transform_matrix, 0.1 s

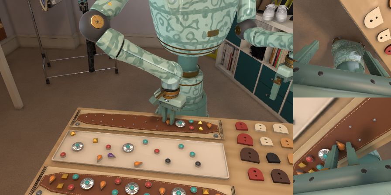R 257 -273 29, 1 0 -100, -88 -48 0, 21. L 407 171 102, 0 0 -100, 0 -100 0, 110. Base. Camera 845 -683 628, -73 39 -57, 48 88 -1
right matrix: 0.484 -0.875 0.006 0.257 -0.875 -0.484 -0.003 -0.273 0.005 -0.004 -1.000 0.029; gripper: 0.021
left matrix: 1.000 0.000 0.000 0.407 0.000 -1.000 0.000 0.171 0.000 0.000 -1.000 0.102; gripper: 0.110
base: 0.000 0.000 0.000

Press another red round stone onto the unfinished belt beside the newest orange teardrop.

right matrix: 0.484 -0.875 0.006 0.257 -0.875 -0.484 -0.003 -0.273 0.006 -0.004 -1.000 0.028; gripper: 0.031
left matrix: 1.000 0.000 0.000 0.408 0.000 -1.000 0.000 0.172 0.000 0.000 -1.000 0.101
